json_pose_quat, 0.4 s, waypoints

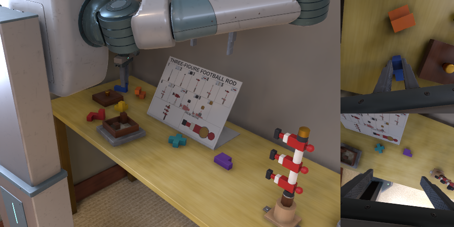R 444 -276 467, 0 0 -100, 0 -100 0, 128. L 719 401 47, 0 0 -100, -96 -26 0, 23. Base. Camera -528 -828 813, 71 52 -48, 60 -80 3
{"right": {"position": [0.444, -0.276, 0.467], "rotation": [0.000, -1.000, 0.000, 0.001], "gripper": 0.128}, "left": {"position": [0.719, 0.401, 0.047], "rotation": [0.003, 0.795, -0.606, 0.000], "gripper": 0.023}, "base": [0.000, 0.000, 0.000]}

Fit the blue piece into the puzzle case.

{"left": {"position": [0.718, 0.400, 0.081], "rotation": [0.002, 0.799, -0.601, 0.000], "gripper": 0.000}, "base": [0.000, 0.001, 0.000]}
